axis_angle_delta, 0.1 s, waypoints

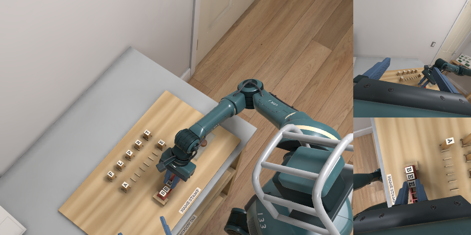R 418 -68 70, 12 38 -92, 95 -30 0, 19. L 412 167 314, 64 -76 -7, -75 -65 10, 110. Base. Camera 224 457 1628, 15 -44 -89, -94 -34 1

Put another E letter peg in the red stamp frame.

right position: 0.0 0.0 0.1; rotation: 0.84 -0.44 0.33 0.1; gripper: 0.0
left position: 0.0 0.0 0.0
base: 0.1 0.0 0.0
